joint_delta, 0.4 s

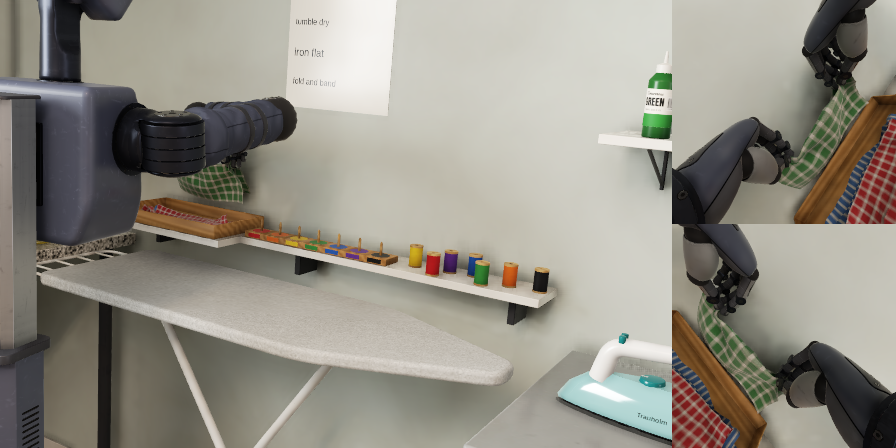R joints 96 8 -98 75 -145 64 -107, 725 32 1138, 46 -9 -88, 88 16 44, 0, tips 18 50 120, 21 60 127, 4 50 123, -13 50 122, -28 51 110. L joints 71 37 -54 75 65 -45 -9, 757 196 1139, 46 -9 -88, -72 55 -43, 0, tips 16 -50 120, 24 -57 126, 5 -53 124, -13 -49 122, -28 -52 110. Torso joints 758. Base. Camera -1102 -988 1403, 92 35 -19, 37 -93 7

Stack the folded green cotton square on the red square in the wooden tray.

R490507490552476531540500t503528482i497472488m501494497r500500500l500500500 L463539505566479508534500t504472482i496523488m500509495r500500500l500500500 B500500500
